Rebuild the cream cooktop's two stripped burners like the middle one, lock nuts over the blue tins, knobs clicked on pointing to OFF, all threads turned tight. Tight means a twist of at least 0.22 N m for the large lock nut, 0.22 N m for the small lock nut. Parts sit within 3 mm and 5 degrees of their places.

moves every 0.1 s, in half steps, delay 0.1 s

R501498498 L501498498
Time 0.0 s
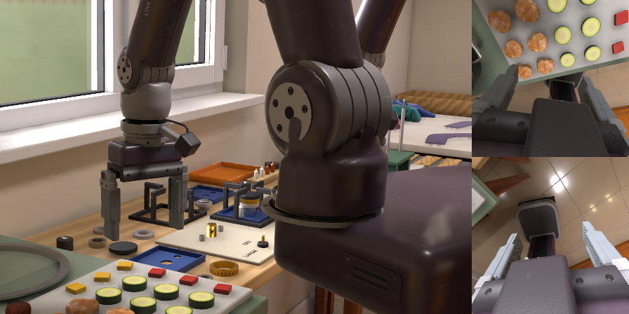C511 R553579561500600501582500558094e575463532 L470583510500600501582500558094e495467480

B501498502
B505491506
B510482512
B515473517
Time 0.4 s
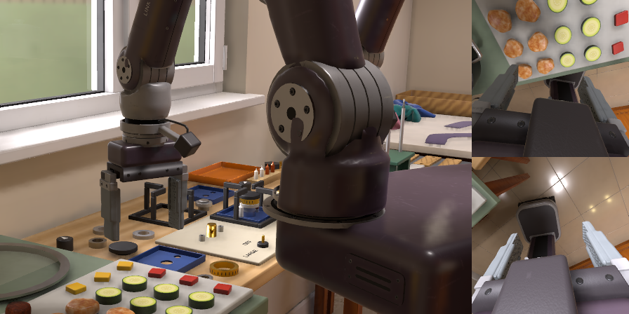C511 R552579562500600501581499559094e575463533 L470583510500600501581500559094e495467480

B519465523
B523457528
B527451532
B530447535
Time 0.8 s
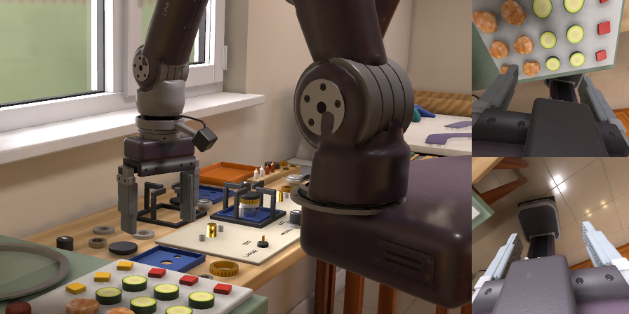C511 R553579578500600501576500564094e577463548 L475583520500600501577500564094e501467490

R501500502 B532444537
L501500502 B534442538
B534440539
B534441539
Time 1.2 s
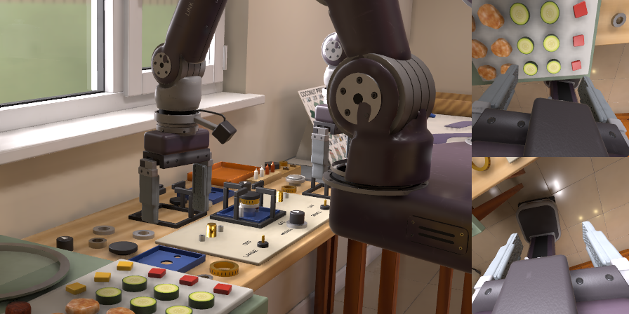C511 R551579601500600501569500573094e578463573 L480583535500600500569500573094e509467508

B532443538
B530447536
B528451533
B525456529
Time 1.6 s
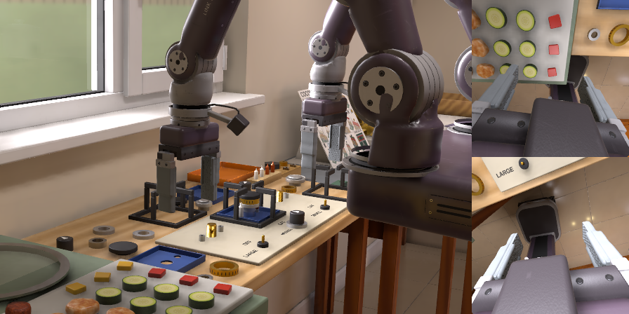C511 R546579624500600500560500580094e577463599 L483583550499600500560500580094e515467526

B520463524
B515471518
B511480513
B506489508
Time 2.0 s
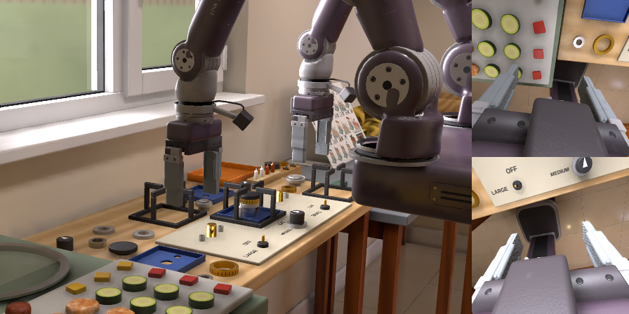C511 R543579637500600500555500584094e574463616 L484583559499600500555500584094e518467539

B503495503
B505494501
B512486502
B518477503
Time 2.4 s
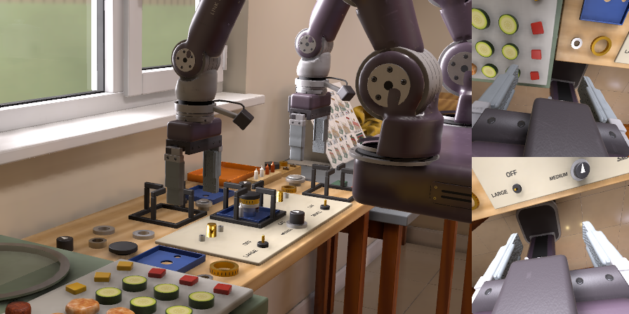C511 R542579639500600501554499584094e573463620 L484583560499600501554500584094e519467542

B524469504
B530462505
B535456507
B538452508
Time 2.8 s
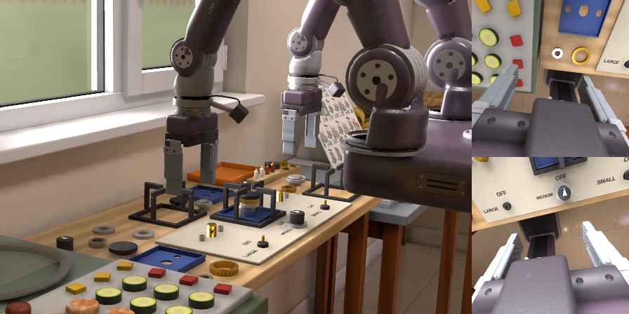C511 R538579657500600501553500585094e571463636 L482583578499600500553500585094e517467557

B540449508
L502498499 B541448508
B542447508
B541448507
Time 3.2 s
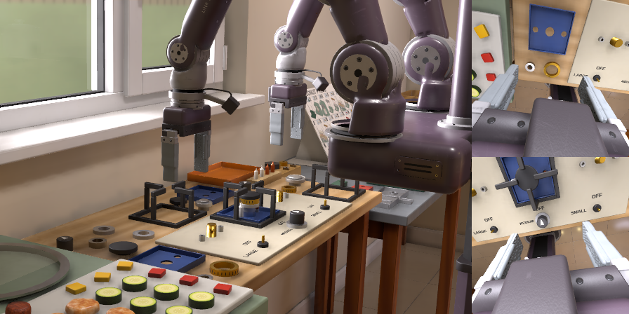C511 R533579684500600500551500586094e566463663 L478583603500600500551500586094e514467582

B539450507
B537453507
B534457507
B528464505
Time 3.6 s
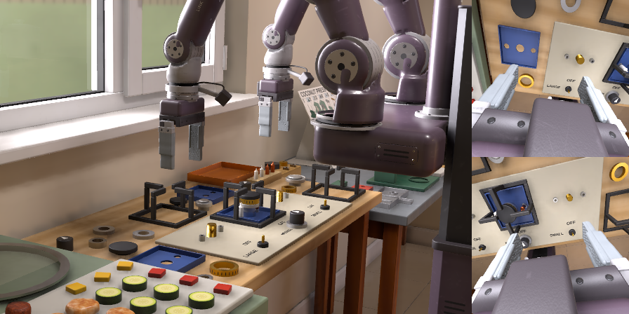C511 R527579710500600500549500587094e561463690 L475583628499600500549500587094e511467608

B523471504
B517478503
B511486502
hold
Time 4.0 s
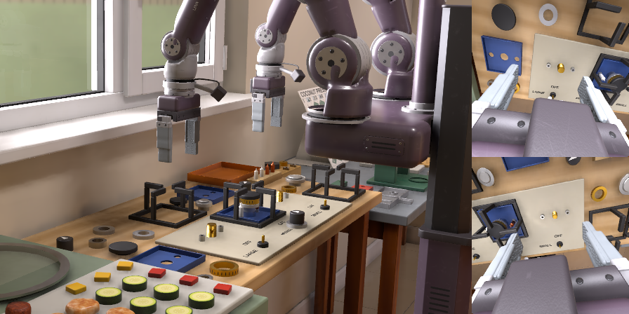C511 R524579724500600500548500588094e557463706 L472583641499600500548500588094e508467624

hold
hold
R501494498 L501494498 B500500500
R501482502e499484502 L501482502e499484502
